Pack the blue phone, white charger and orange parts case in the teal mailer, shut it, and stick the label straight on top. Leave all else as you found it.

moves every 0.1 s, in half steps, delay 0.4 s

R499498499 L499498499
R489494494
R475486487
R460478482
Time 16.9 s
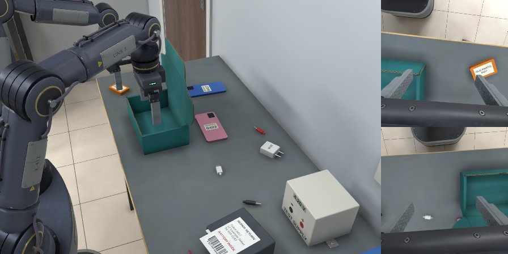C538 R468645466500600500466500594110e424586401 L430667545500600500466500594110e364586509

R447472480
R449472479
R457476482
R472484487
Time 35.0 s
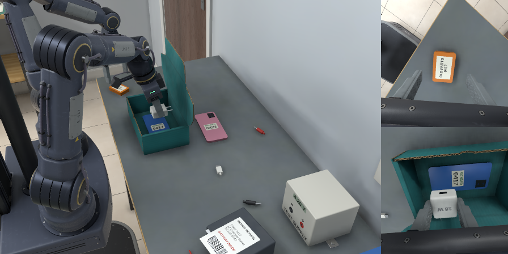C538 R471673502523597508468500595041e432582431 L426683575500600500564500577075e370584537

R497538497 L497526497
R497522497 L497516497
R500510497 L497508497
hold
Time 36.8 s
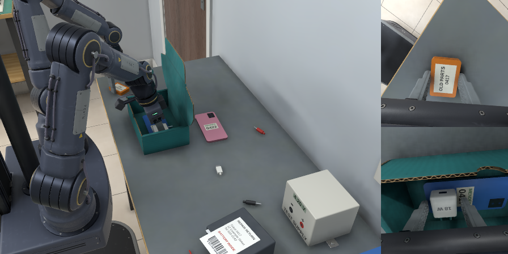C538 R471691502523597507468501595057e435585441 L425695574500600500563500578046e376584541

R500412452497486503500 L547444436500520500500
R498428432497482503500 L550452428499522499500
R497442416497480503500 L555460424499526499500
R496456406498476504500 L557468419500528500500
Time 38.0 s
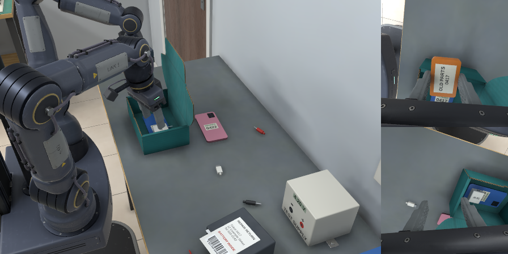C538 R470654465514598512433500574057e424584390 L453669538500600500590500544046e379584541

R495486437500486500500 L503502492
R497492467499492501500 L499500501500500497500
R498498491
hold
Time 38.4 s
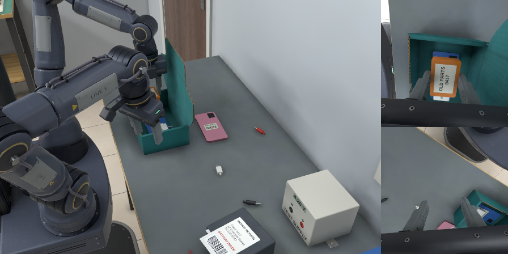C538 R468650443510598515418500557057e415592371 L463670524499600500594501533046e392585543

L497498500
hold
hold
L499500501
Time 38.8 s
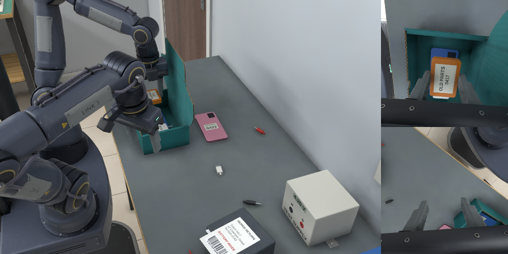C538 R468648434509598516414500551057e412597365 L464671523501600500595499533046e393585543

L497500503
hold
hold
hold
L499516501
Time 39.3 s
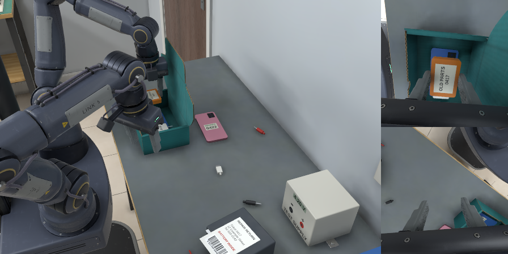C538 R468648434509598515414500552057e412597366 L463671523501600500595499533046e392585543

L497538500
L499554499
L499564499
L497564500499502501500e536512513
L497554500e533512513
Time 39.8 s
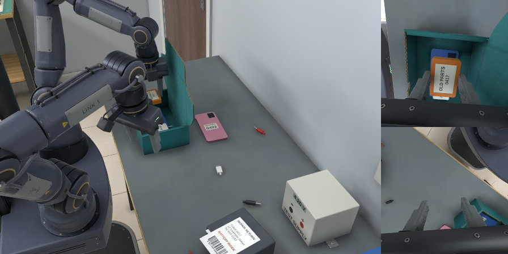C538 R468648434509598515414500552057e412597366 L463673523500600500595499533046e393585543

L499536501
L499524499501500499516
hold
L499500501
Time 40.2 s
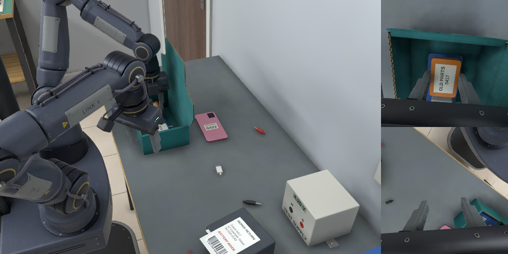C538 R468648434509598515414500552057e412597366 L463686523500600500595500532046e400587545

L499500501
hold
R499498499
hold
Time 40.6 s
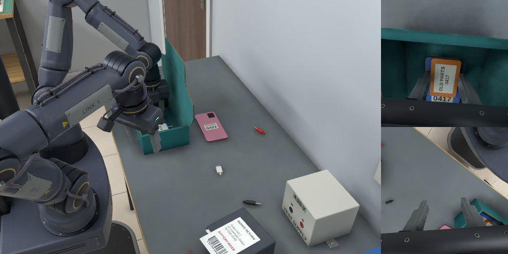C538 R468648434509598515414500552057e412596366 L463692523500600500595500532046e403588546

hold
hold
L499478501500498500500
L497456506499496499500
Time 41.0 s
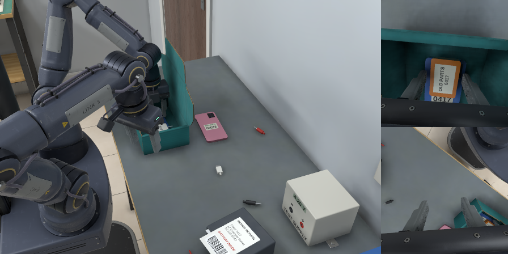C538 R468648434509598515414500552057e412596366 L463692523500600500595500532062e403588546

L491438517497488497500
L484430530497480497500
L476426548497472494500
L470428565495462491500
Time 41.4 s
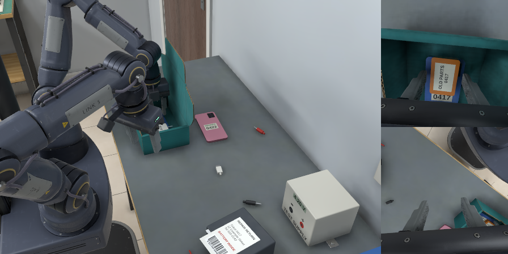C538 R468648434509598515414500552057e412596366 L463689523500600500594500533062e402588546

L465436577493452490500
L465446580492446491500
L466454582490442492500
L467460583489438494500
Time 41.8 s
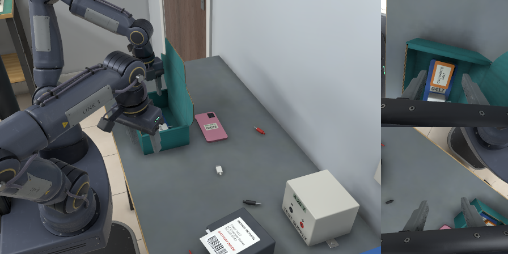C538 R468648434509598515414500552057e412596366 L459673531504600498587497549062e388585544

L472472571489448497500
L482480554493462498500
L490488531497478500500
hold
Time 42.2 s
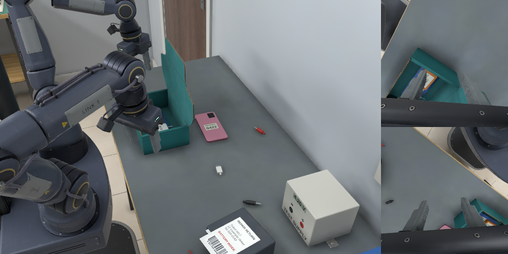C538 R468648434509598515414500552057e412596366 L452662549513599495558497581062e371584539

hold
hold
hold
hold
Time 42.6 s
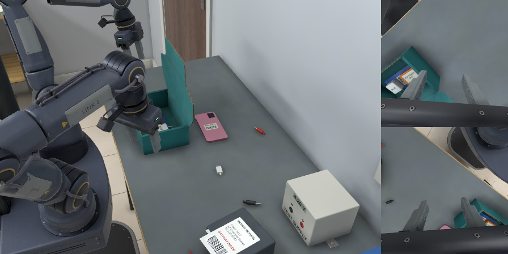C538 R468648434509598515414500552057e412596366 L449658559516599493537501593062e368584536

L500500500
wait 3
B497503500
B489510500
B477520501
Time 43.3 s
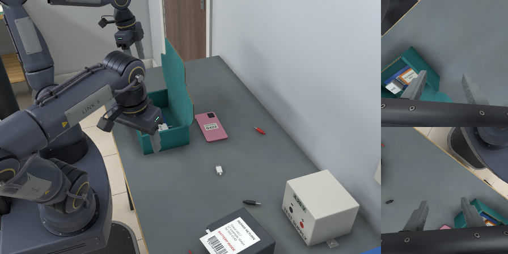C538 R468648434509598515414500552057e412596366 L449658559516599494537500593062e368584536

B467529501
B462534501
B461535501
B464532501
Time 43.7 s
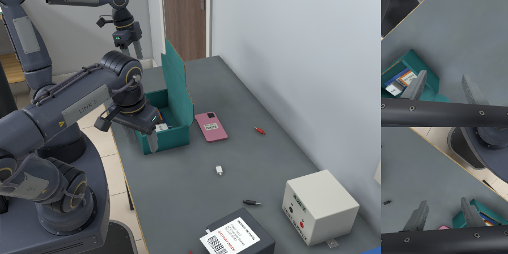C538 R464648436509598515414499552057e410596367 L445658561515599494537500593062e365584538

B471526501
B481517501
hold
hold
